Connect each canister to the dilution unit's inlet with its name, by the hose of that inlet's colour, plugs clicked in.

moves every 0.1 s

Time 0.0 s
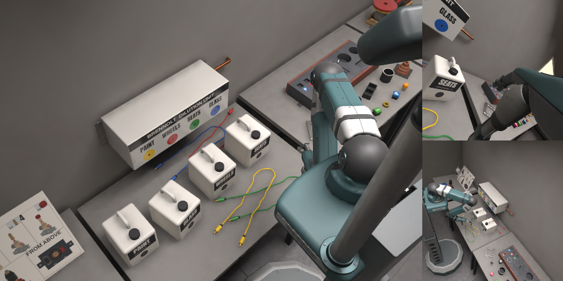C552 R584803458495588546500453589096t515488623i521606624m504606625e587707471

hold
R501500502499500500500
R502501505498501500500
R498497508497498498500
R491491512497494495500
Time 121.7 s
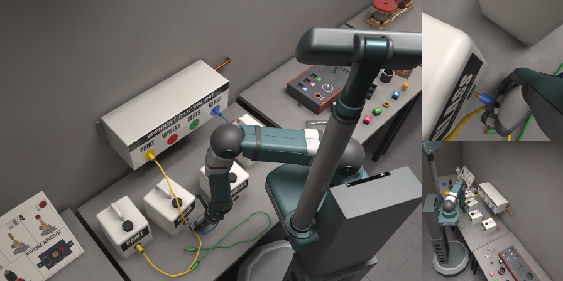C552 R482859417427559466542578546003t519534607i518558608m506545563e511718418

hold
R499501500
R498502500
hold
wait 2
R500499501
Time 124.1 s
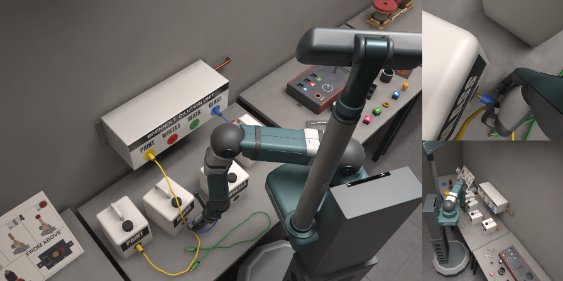C552 R480860418427559467542578546003t518534607i518558608m506545563e511719420

R504500496
R508500493500499500500
hold
R501500500
R499500501
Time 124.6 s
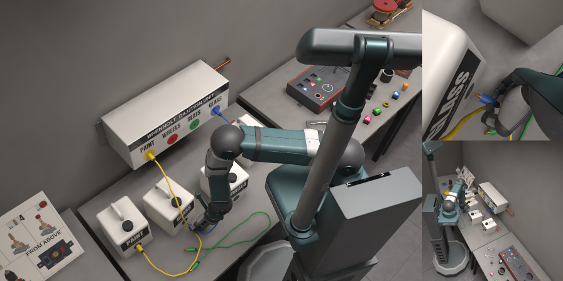C552 R481860417427559466542578546003t519534607i518558608m506545563e511719418

hold
hold
hold
hold
R499499500
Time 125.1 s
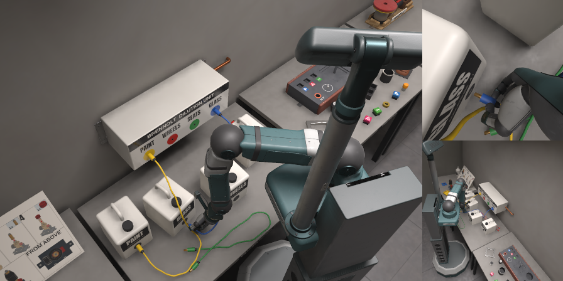C552 R481860417427559466542578546003t519534607i518558608m506545563e511719418

R499498502
R498497503
R498496503500501500500
R497497503
R496499504500501501500
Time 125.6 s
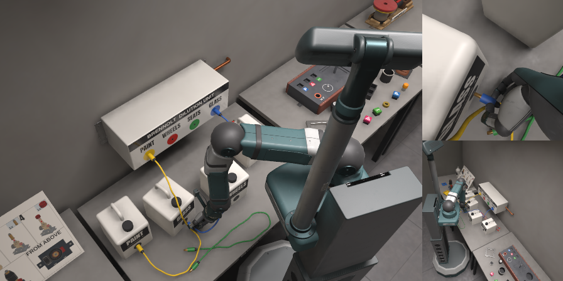C552 R480858418427560466543578546003t519534607i518558608m506545563e512717419

R496500504
R496500503500501500500
R495499503
R500500500500500500500
R501500499
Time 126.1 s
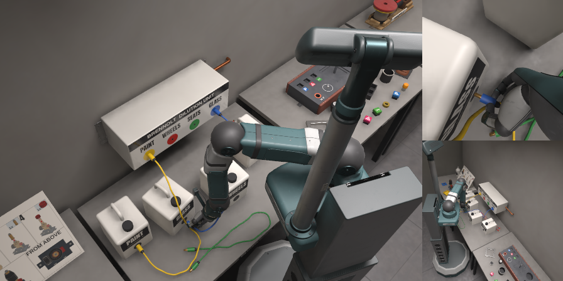C552 R480858419427559467543578546003t518534607i518558608m506545563e512717420

hold
hold
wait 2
R500500499
R504500496500499500500
R508500494
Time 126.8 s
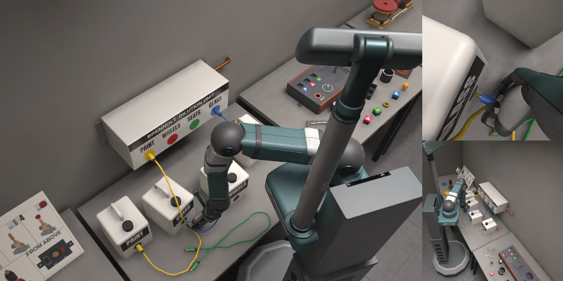C552 R480858419427559467543578546003t519534607i518558608m506545563e512717420

hold
R499500500
hold
hold
hold
hold
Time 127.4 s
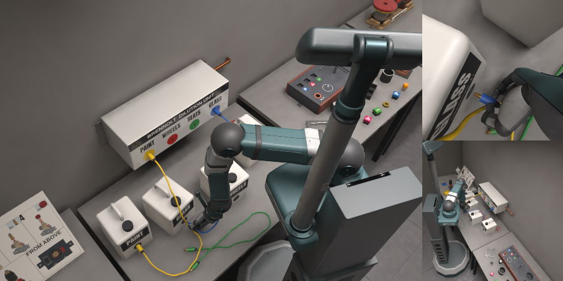C552 R481859418427559466542578546003t519534607i518558608m506545563e512717419

R498501501
R497502502
R497503503
R496502503500501500500
R496500503
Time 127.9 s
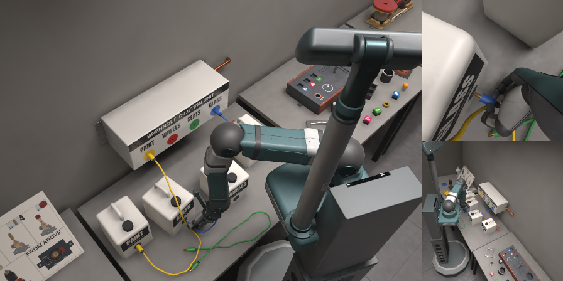C552 R479860419427560467543578546003t519534607i518558608m506545563e511718420

R496499503500501500500
R496500503
hold
hold
R500501499
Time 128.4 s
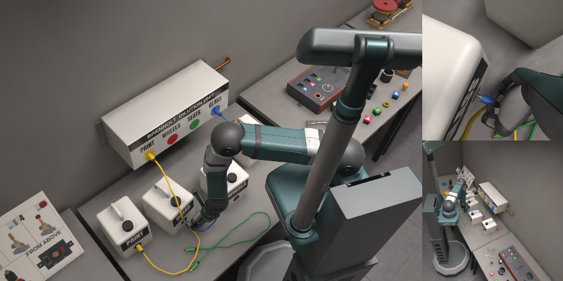C552 R478859420427560467543578546003t518534607i518558608m506545563e511718421

R501502498500500499500
hold
R498502500
R483502512500503499500
R468502524500506500500
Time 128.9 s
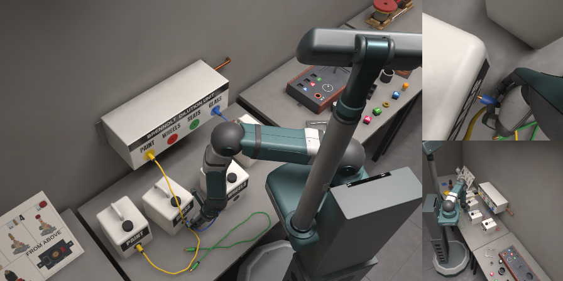C552 R477860422427561468545577545003t516534606i518558608m506545563e511719422

R472501520
R486501509
R498501501500501499500
hold
hold
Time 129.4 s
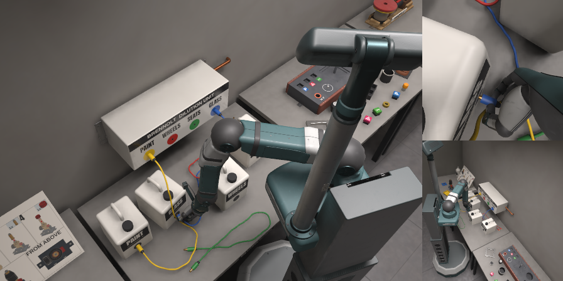C552 R469860427426560471546577543003t517534607i518558608m506545563e512720425

R500501499500500500500
hold
R501501499
R501500499
R501498499
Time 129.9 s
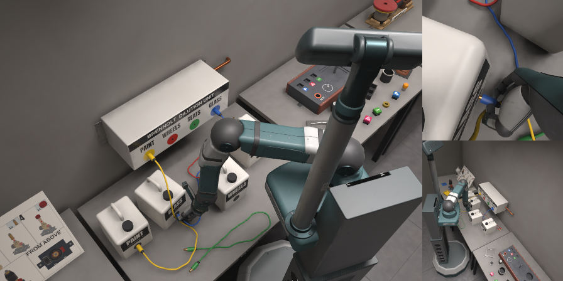C552 R469860427425560471546578543003t517534607i518558608m506545563e512720425

R502497499
R502497498
R503498498
R505499497500499500500
R506500496
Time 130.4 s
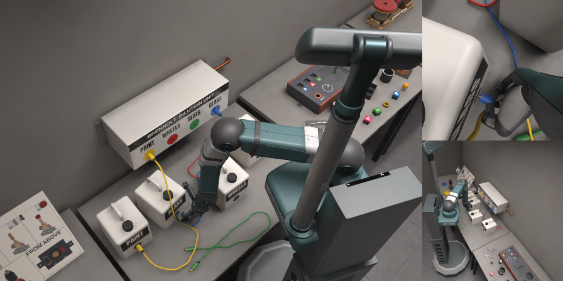C552 R470859426426560471546577543003t519534607i518558608m506545563e512719425

R507500495
R507499495500499500500
R508500494
R509500492500498500500
R510500491500498500500
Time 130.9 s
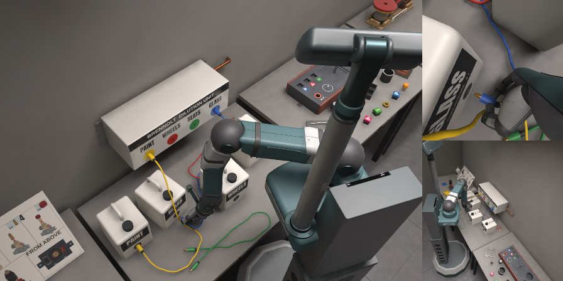C552 R474859423427561469545577544003t518534607i518558608m506545563e512718423

R510499491500498500500
R511500491500498500500
R512500491500498500500
R512500491500498500500
R511500491500498500500
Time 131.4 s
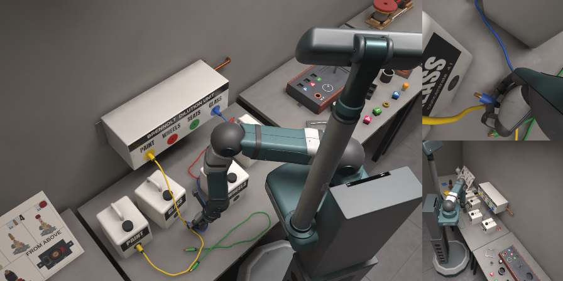C552 R480859418428560466543577546003t518534607i518558608m506545563e512718419

R511500491500498500500
R509500492
R503502496
R500504500
R499503501
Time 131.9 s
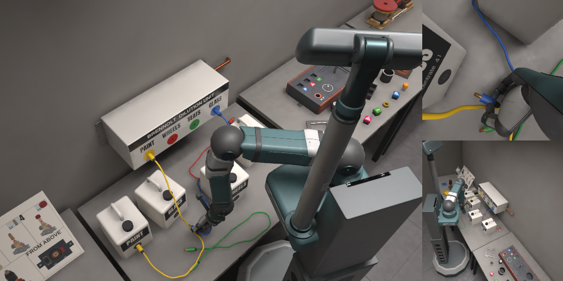C552 R483860415428560465542578547003t518534607i518558608m506545563e511718417

hold
hold
R492499507500501500500
R484498513500503500500
R481498516500504500500
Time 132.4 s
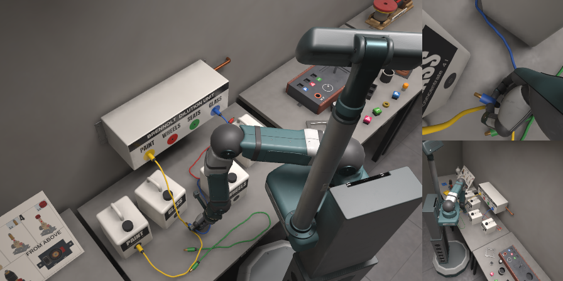C552 R480860418428560466543577546003t518534607i518558608m506545563e511718419

R481498517500504500500
R483498514500503500500
R487499511500502500500
R493500507
R498500502500501500500
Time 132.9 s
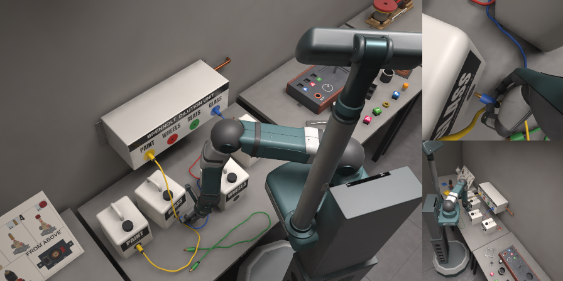C552 R472859425426561470545577544003t518534607i518558608m506545563e512719424

hold
hold
R500500501
R499500501
R497501501
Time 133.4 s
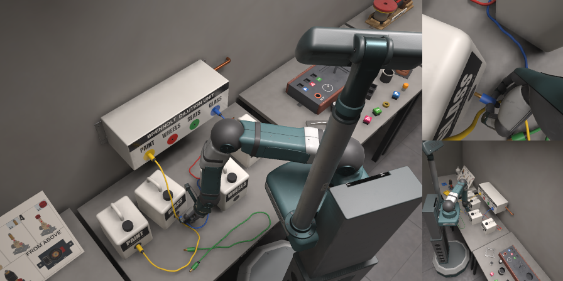C552 R471860425426560470546577544003t518534607i518558608m506545563e512719424

R496501502
R496500503
R496500504500501500500
hold
R496499502
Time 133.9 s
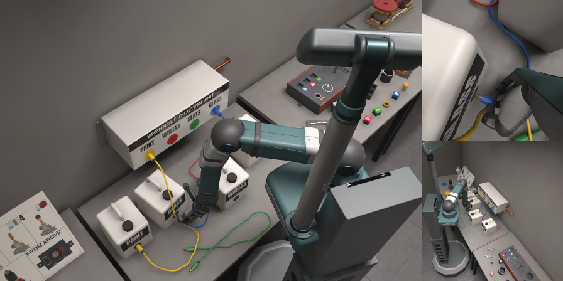C552 R470860426426561471546577543003t518534606i518558608m506545563e512719424

hold
hold
hold
hold
R504500496500499500500
R508500493
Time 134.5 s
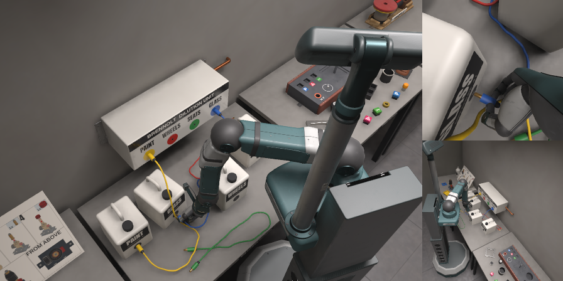C552 R471860425426561470546577544003t518534606i518558608m506545563e512719424

hold
R501500500
R499500501
hold
hold
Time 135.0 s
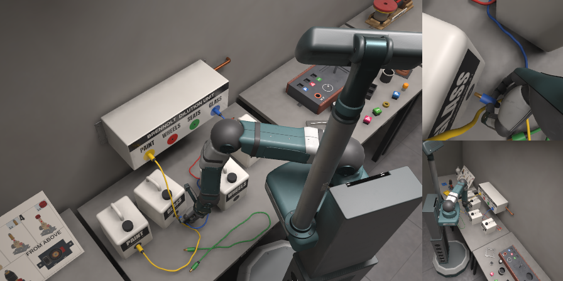C552 R471860425426561470546577544003t518534606i518558608m506545563e512719424

hold
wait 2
R499499501
R498498502
R497498503
R496498504500501500500
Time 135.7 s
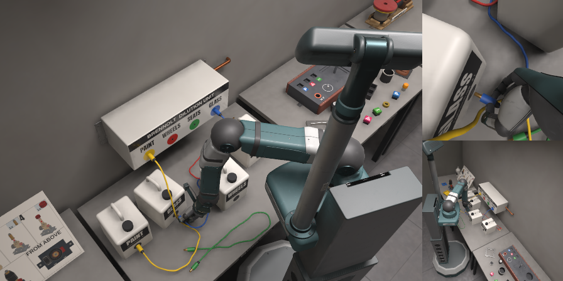C552 R471859425426561470546577544003t519534606i518558608m506545563e512719424

R496499504
R496500503500501500500
R496500503
hold
hold
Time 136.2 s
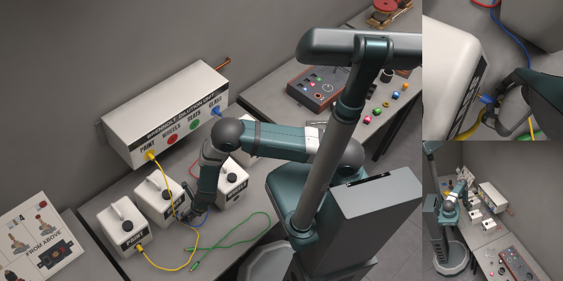C552 R469859427426561471547577543003t518534606i518558608m506545563e512719425

hold
R500499501501496500500
R501500502503493500500
R501500501502495500500
R501499501501498500500
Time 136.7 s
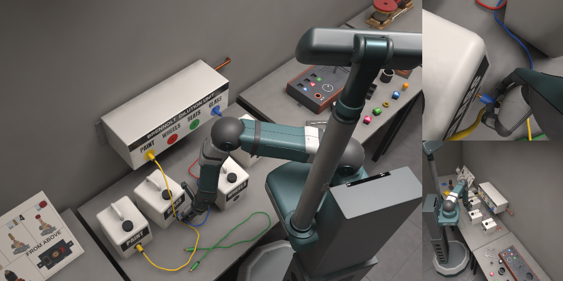C552 R469859427428562468544576548003t519534606i518558608m506545563e512719426

hold
hold
R500500500500501504500
R501500500500502507500
R501500501500501506500
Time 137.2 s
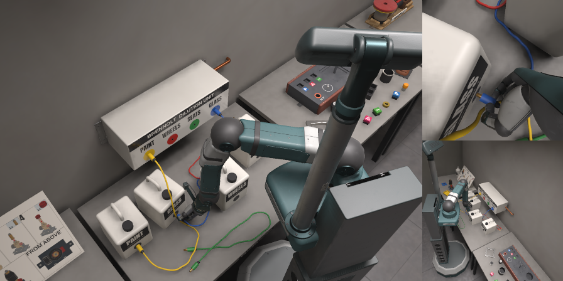C552 R469859427426559468541578548003t519534606i518558608m506545563e512720425

hold
hold
R501499500500501502500
R502498500500501504500
hold
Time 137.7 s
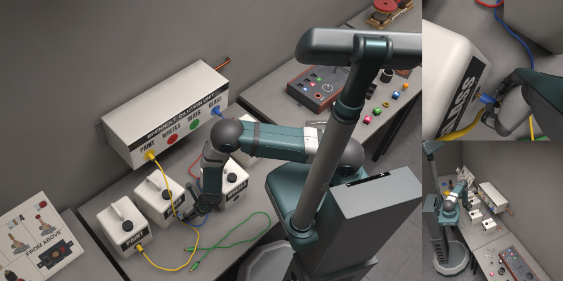C552 R470859427422554469537580547002t519534606i518559609m506545563e511721425

R498499504
R478500520500503500500
R459500535500506501500
R465499529500505501500
hold
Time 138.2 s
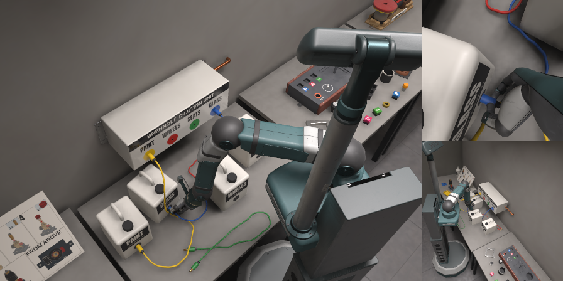C552 R458859436420554474539580545003t518534607i518559609m506545563e512723430

R498499503
hold
hold
R500499501
hold
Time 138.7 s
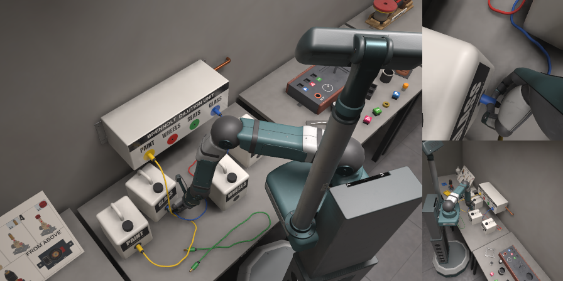C552 R458859437420554474539580545003t518534607i518559609m506545563e512723431

hold
Rt501513493i502487493
Rt500501500i500499500
Rt500498500i500502500
Rt500496501i500504500
Rt499490499i499510499m500499503
Rt499490499i499511498m500500506
Rt499495499i499507499m500500506
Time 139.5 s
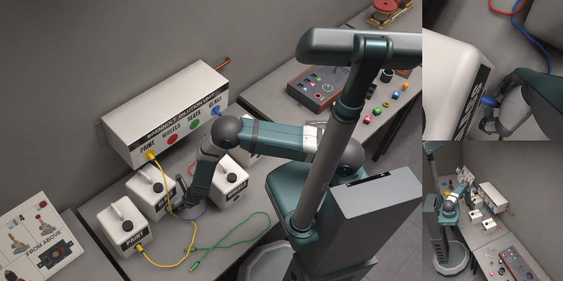C552 R458859437420554474539580545017t517524607i517569608m506544566e512723431

Ri500501500m500500506
R501500500t500501500m500499505
Ri500499500m500499504
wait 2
Rm500500501
hold
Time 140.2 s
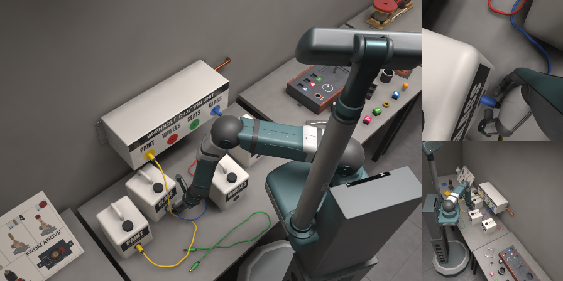C552 R458859437420554474539580545018t517524606i517570608m506543574e512723431

R502497500
R506494502
R512487504500501500500
R520479506500502500500
R519480506500502500500
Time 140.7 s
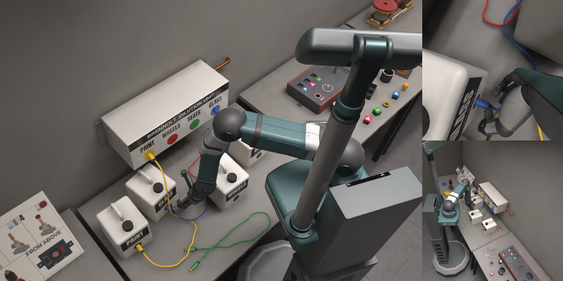C552 R464852439419554476540580544017t517524606i517570608m506543574e513716432

R510490503
hold
hold
hold
hold
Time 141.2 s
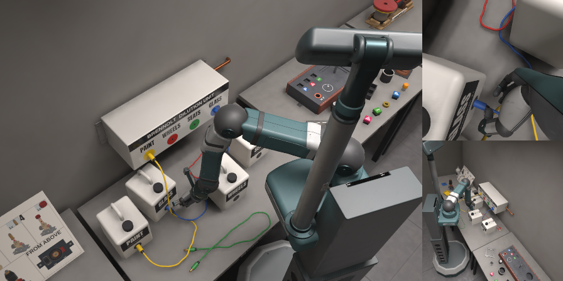C552 R466851439419554476541580544017t517524606i517570608m506543574e514714433

R511489502502498501500t498489503i498511504
R521479504504494501500t498488505
R519477503506490502500i499509503
R511481500508486502500
R505486497509484502500
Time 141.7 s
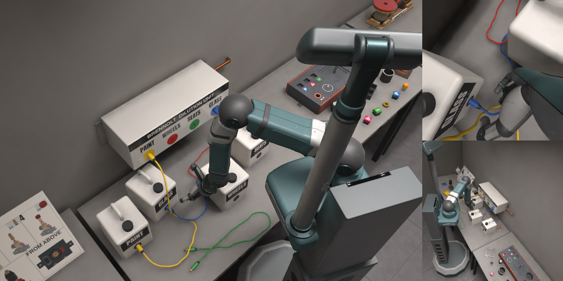C552 R473841440423555468529576559035t515512611i515581612m506543574e517705435

R503488496509484502500
R502489496509484502500
R500490496510484502500
R500491496510484502500
R500491495510484502500
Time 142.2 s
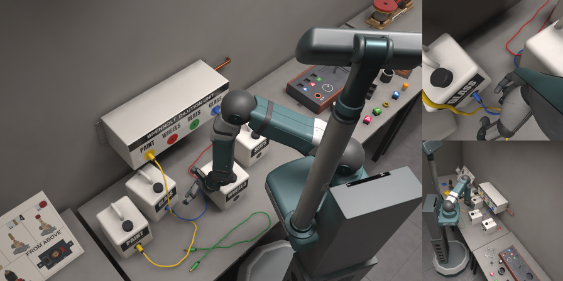C552 R474836437432559456506564577035t515512611i515581612m506543574e518701435

R501491495510485501500
R501490496510485501500
R501490497511485502500
R502490497511485502500
R502490497511485502500
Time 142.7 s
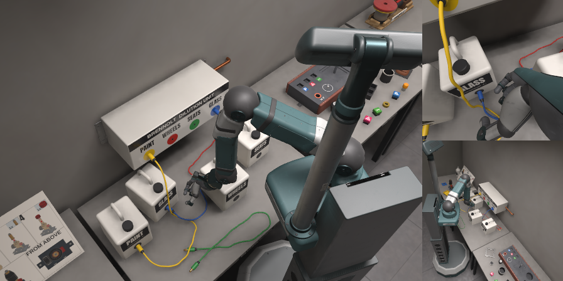C552 R475831435444567451480547586035t515512611i515581612m506543574e520697434

R502490497511485501500
R502490497511486501500
R501490497511486502500
R501491497512486501500
R501492498512486501500
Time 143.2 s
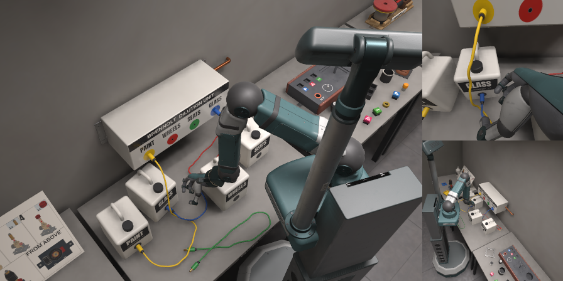C552 R477827434455576453458529586035t515512611i515581612m506543574e522693434

R499492498512486501500
R499493498512486501500
R498494497512486501500
R497495497512486501500
R496495497512486501500
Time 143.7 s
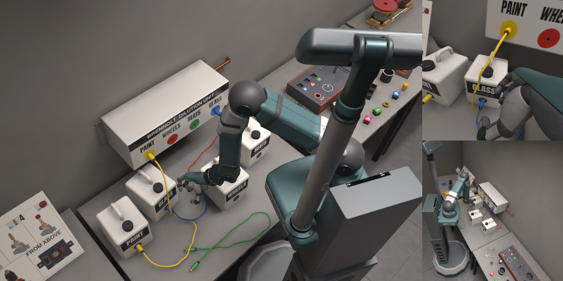C552 R476823434466586462433507574035t515512611i515581612m506543574e523690433

R495495497512486501500
R495496498512487501500
R495497498513487501500
R494497497513487501500
R494497497513487501500
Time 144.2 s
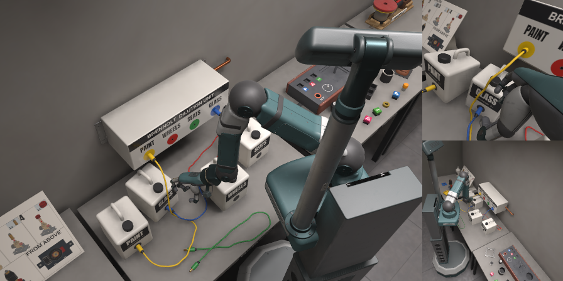C552 R473821433473593476417490555035t515512611i515581612m506543574e524689431

R494498498513487501500
R494498499513487501500
R494498499513487501500
R494497498514487501500
R494498499514488501500
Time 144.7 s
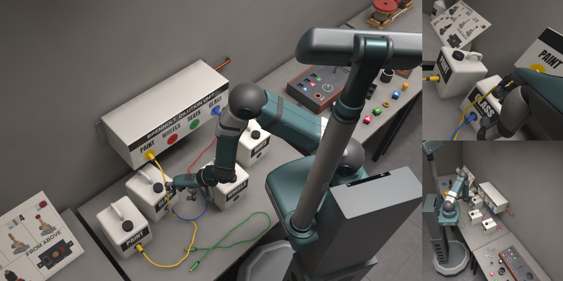C552 R470820433475597495407477528035t515512611i515581612m506543574e523689429

R494498499514488501500
R495498499514488501500
R495498499514488501500
R495497499514489501500
R496497500514489501500
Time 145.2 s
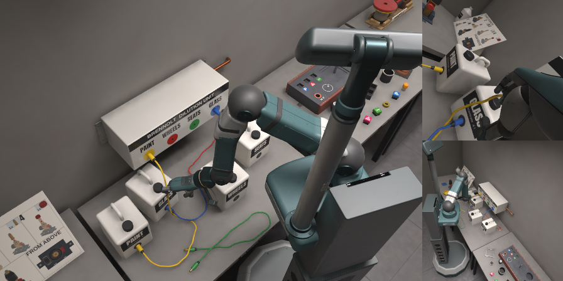C552 R467819434472595515404472500035t515512611i515581612m506543574e523689428

R496497499515489502500
R496497499515489502500
R496497499515489501500
R497497498515489501500
R497496498515489502500
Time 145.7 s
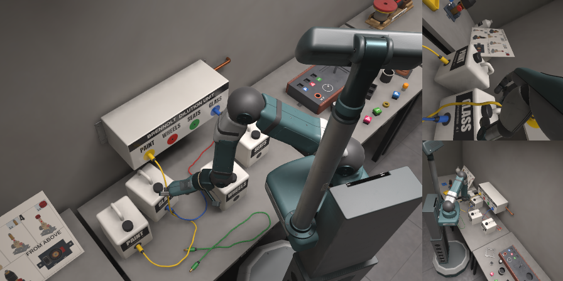C552 R465817434464587534408473471035t515512611i515581612m506543574e522690426

R497497499515490502500
R496498499515490502500
R496498500515490502500
R494500502516491502500
R491503504516491501500
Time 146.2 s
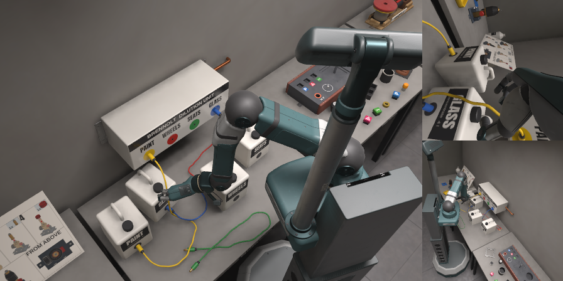C552 R461816435453572551416482448035t515512611i515581612m506543574e521692425

R486510510516492501500
R480515516515494502500
R478519519511498501500
R480519518505500501500
R488512511502501500500
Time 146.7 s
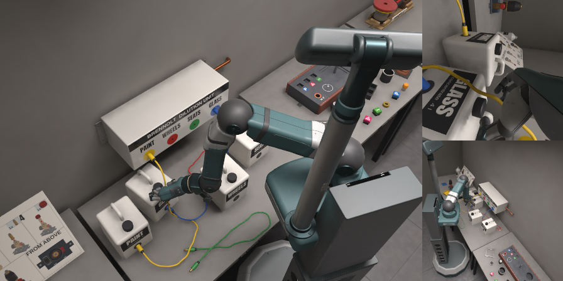C552 R451824444449561561420492440035t515512611i515581612m506543574e516704428

R496504504
hold
hold
R496505505500501500500
R492510510500502500500
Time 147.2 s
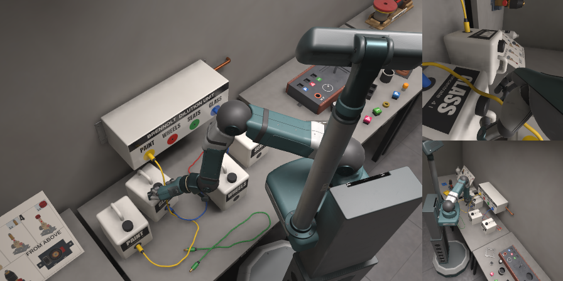C552 R450825445449561561420493441035t515512611i515581612m506543574e515706429

R491510511
R493508509500502500500
R496505505
Rm500501501
hold
hold
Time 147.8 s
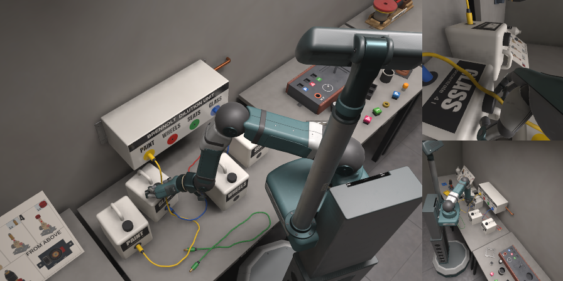C552 R447829449451561562418493443035t515512611i515581612m506544574e514710431

Rt501505495i501495495
hold
Rt501504496
Rt500504499i500495500
Rt500505500
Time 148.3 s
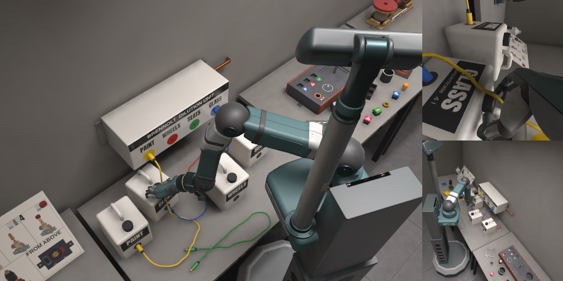C552 R447829449451561562418493443026t516518607i516574608m506544574e515710431

Rt501505500i501495500
Rt501499500i501495500
Rt500498500i500495500
Rt500503499i500496499m500499500
Rt501514496i502487494m500500497
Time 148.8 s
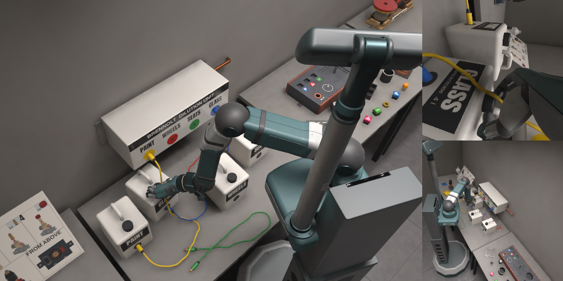C552 R447829449451561562418493443023t516519607i517569608m506544574e514710431

Rt502523492i504480489
Rt503525491i505478488m500500497
Rm500500497
Rm500500497
Rm500500497
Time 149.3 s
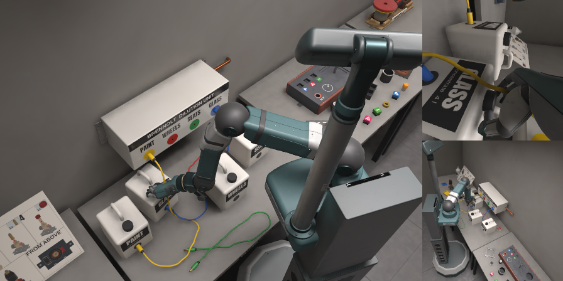C552 R447829449451561563418493443019t516522606i517569607m506544568e515710431

Rm500500497
hold
R500499499m500500497
R501497499
R503496497
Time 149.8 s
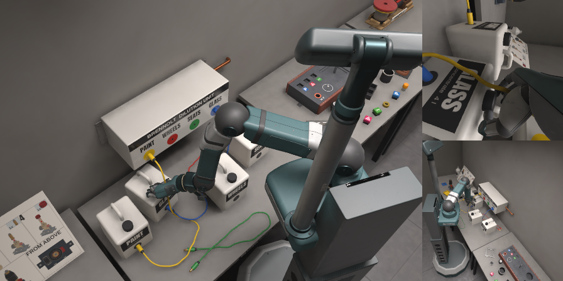C552 R447829449451561563418494443019t516522607i517569607m506544564e515710431

R506496495499500501500m500501498
R509496492499499501500
R513497489499499501500
R517497486498499501500
R519497484498499501500
